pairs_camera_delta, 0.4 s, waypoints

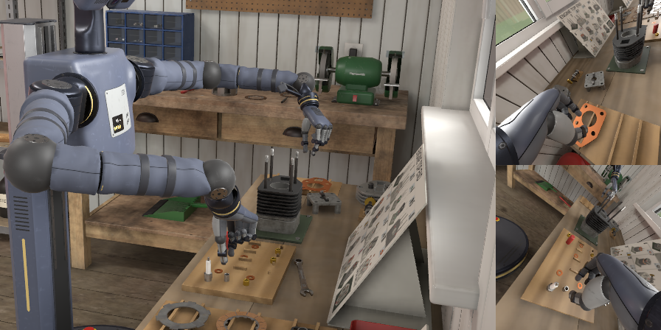R -41 183 1273, -4 96 29, 37 -26 89, 11, tips 15 28 125, 15 66 126, 7 43 74, -10 40 66, -21 39 59. L 191 -47 1909, -19 97 15, -59 -23 77, 10, tips 15 -29 124, 15 -65 126, 6 -43 74, -10 -40 66, -21 -39 60. Base. Camera 608, 4 -96 -29

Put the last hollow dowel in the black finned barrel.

R: position x=-2 y=+41 z=+13 rotation rx=-0.3 ry=-1.8 rz=-0.7 thumb thumb_x=+0 thumb_y=+1 thumb_z=+0 index index_x=+0 index_y=+0 index_z=+0 middle middle_x=+0 middle_y=+0 middle_z=+0 ring ring_x=+0 ring_y=+0 ring_z=+0 little little_x=+0 little_y=+0 little_z=+0 | L: position x=+0 y=+0 z=+0 rotation rx=+0.1 ry=+0.0 rz=+0.0 grip=-1 thumb thumb_x=+0 thumb_y=+0 thumb_z=+0 index index_x=+0 index_y=+0 index_z=+0 middle middle_x=+0 middle_y=+0 middle_z=+0 ring ring_x=+0 ring_y=+0 ring_z=+0 little little_x=+0 little_y=+0 little_z=+0 | base forward=+0 left=+0 turn_left=+0.0
